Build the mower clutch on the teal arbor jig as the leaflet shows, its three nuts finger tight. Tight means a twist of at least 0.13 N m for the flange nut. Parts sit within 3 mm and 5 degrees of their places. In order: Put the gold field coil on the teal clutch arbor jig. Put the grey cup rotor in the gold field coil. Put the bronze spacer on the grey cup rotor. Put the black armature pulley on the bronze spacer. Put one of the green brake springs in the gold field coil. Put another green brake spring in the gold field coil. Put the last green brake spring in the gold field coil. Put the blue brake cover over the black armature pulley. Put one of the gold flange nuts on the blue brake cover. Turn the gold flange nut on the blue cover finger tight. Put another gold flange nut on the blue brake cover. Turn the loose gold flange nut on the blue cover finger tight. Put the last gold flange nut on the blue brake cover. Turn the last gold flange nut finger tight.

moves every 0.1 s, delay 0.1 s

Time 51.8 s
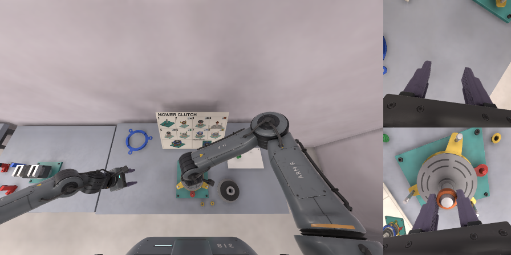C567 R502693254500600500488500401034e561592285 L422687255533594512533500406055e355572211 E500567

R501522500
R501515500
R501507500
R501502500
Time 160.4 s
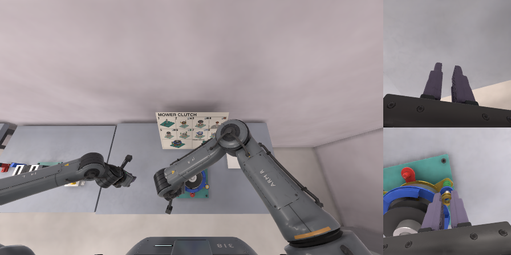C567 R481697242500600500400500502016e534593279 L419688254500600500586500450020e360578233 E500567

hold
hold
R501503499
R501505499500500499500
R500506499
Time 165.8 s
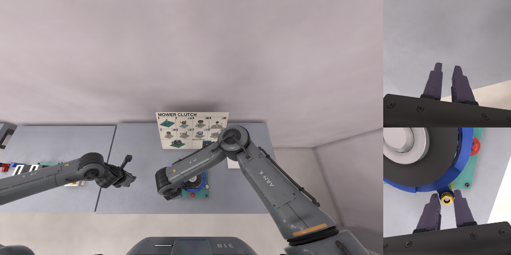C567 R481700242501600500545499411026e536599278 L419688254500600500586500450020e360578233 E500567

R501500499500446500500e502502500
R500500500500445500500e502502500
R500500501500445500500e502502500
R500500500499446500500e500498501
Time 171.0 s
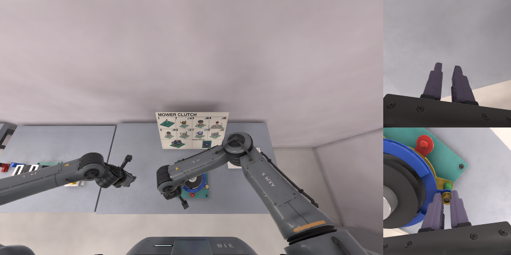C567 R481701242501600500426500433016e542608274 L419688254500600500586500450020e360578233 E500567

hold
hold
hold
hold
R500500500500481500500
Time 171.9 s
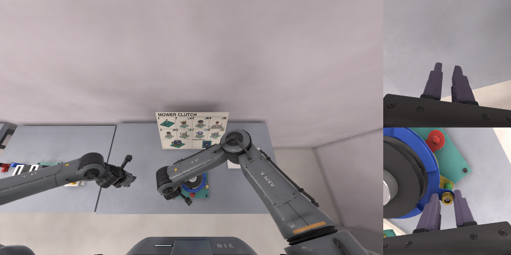C567 R481701242501600500470500404026e538602277 L419688254500600500586500450020e360578233 E500567

R500500500499445500500e495491503
R500499500500445500500e499498501
R501500500500446500500e499497501
R500500500500446500500e501500500
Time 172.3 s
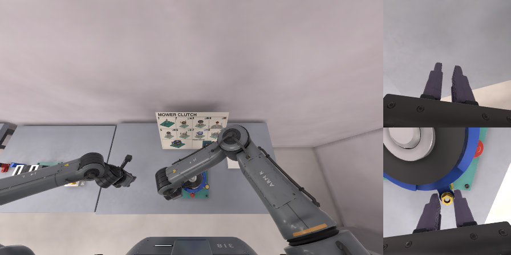C567 R481700242501600500551500414026e536599278 L419688254500600500586500450020e360577233 E500567

R500500500500445500500e500500500
R500500500499445500500e500500500
R500500500500446500500e501500500
R500500500500446500500e501501500
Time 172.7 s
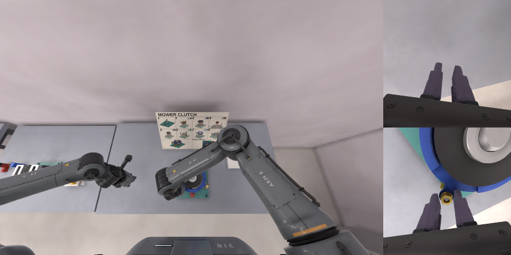C567 R481700242501600500598499480026e537599277 L419688254500600500586500450020e360577233 E500567

R500500500500445500500e501502500
R500500500500445500500e502502500
R500500500499446500500e500499500
R500500500499446500500e501500500
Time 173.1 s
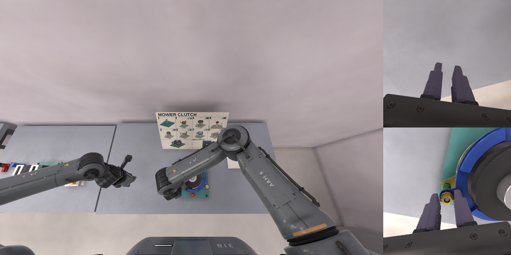C567 R481700242501600500581499559026e537600277 L419688254500600500586500450020e360577233 E500567

R500500501500445500500e500499501
R500500500500445500500e500499501
R500500500500446500500e501500500
R500500500499446500500e500498501
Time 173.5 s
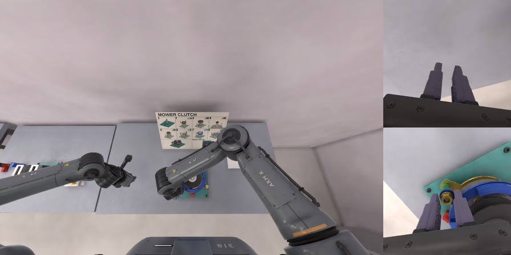C567 R481700242501600500511500599026e537600277 L419688254500600500586500450020e360577233 E500567

R500500500499445500500e501500501
R500500500500445500500e500499501
R500500499500447500500e500499500
R500500500499452500500e500499500
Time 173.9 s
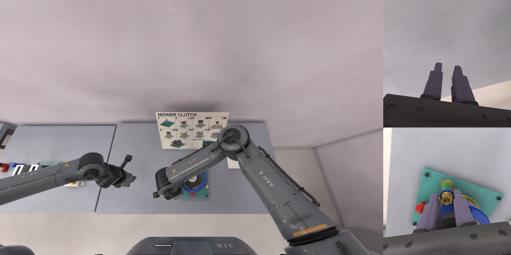C567 R481700242501600500434500575026e536599278 L419688254500600500586500450020e360577233 E500567

R500500500499459500474e502502500
R500500500500476500500
hold
R500500500500501500500
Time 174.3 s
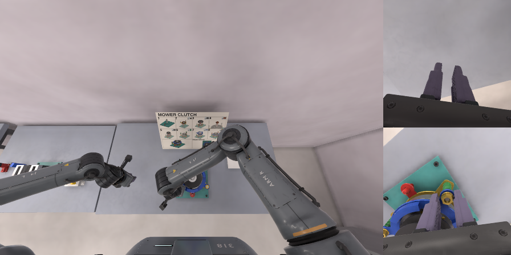C567 R481700242501600500406501535026e536599277 L419688254500600500586500450020e360577233 E500567

R500500501500505500500
R500500500500519500500
R500500500500535500500
R500500500500546500500
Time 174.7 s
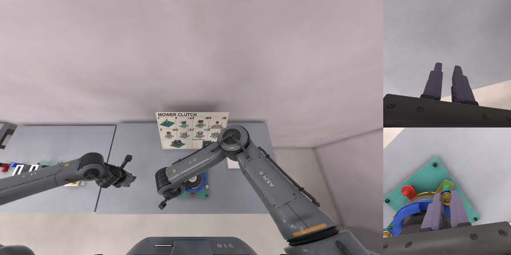C567 R481700242501600500416501554016e538602277 L419688254500600500586500450020e360577233 E500567

R501500500500551500500
R501500500501554500500e506510496
R501500500501555500500e502504498
R501500500500554500500e500500500
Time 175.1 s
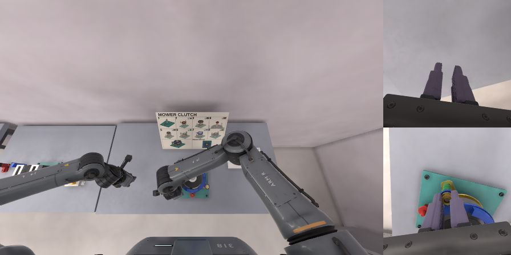C567 R481700242500600500469500595016e541607275 L419688254500600500586500450020e360577233 E500567

R501500500500554500500e501502499
R501500500500555499500e500501499
R501500500500555499500e498499500
R501500500500554500500e499500500
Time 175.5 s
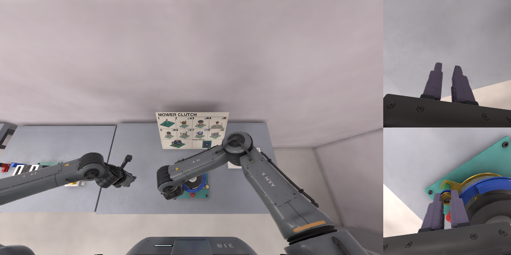C567 R481701242500600500558500581016e541607275 L419688254500600500586500450020e360578233 E500567

R501500500500554500500e499498501
R501500499500555499500e498499500
R501500499500555499500e499500500
R500500499500555500500e498499500
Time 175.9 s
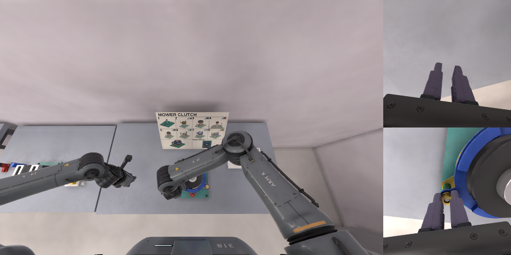C567 R481701242500600500597500522016e541607275 L419688254500600500586500450020e360578233 E500567

R500500499500554500500e500501499
R500500499500554499500e500502499
R500500499500555500500e500502499
R500500499500555500500e499499500
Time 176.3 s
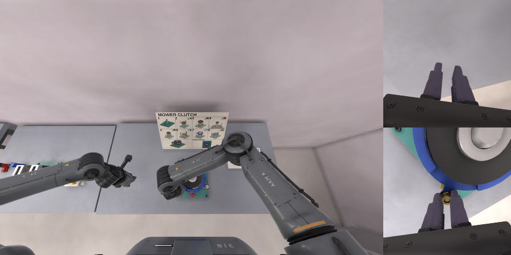C567 R481700242500600500576500435016e541607275 L419688254500600500586500450020e360578233 E500567

R500500500500554500500e499499500
R500500500500554500500e499500500
R500500500500555500500e499499500
R500500500500555500500e500501499
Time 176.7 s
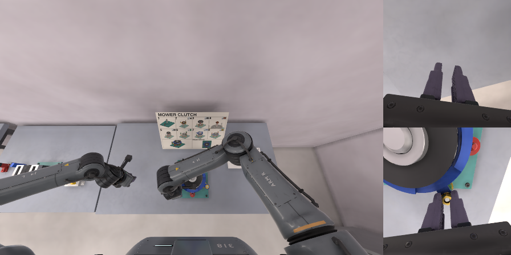C567 R481700242500600500503500400016e541607275 L419688254500600500586500450020e360577233 E500567

R500500500500554500500e502506497
R500500500500548500500e500502499
R500500500500539500510
R500500500500524500500
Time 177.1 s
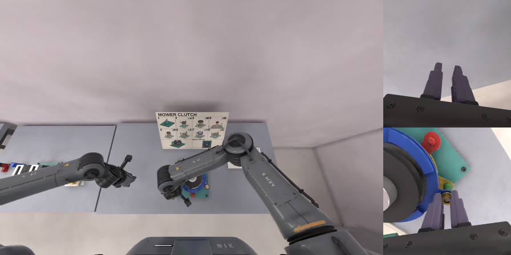C567 R481701242500600500433500426016e542608275 L419688254500600500586500450020e360577233 E500567

R500500500500510499500
hold
hold
R500500500
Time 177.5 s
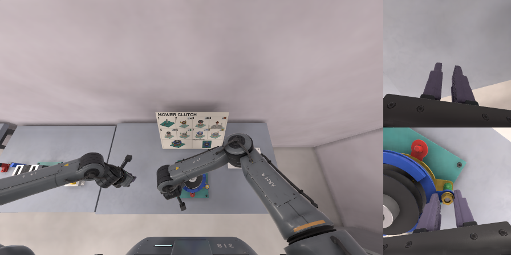C567 R481701242501600500423500437026e542609274 L419688254500600500586500450020e360577233 E500567

hold
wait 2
R500500500500481501500e496491504
R500500500500461501500
R500500501500452500500
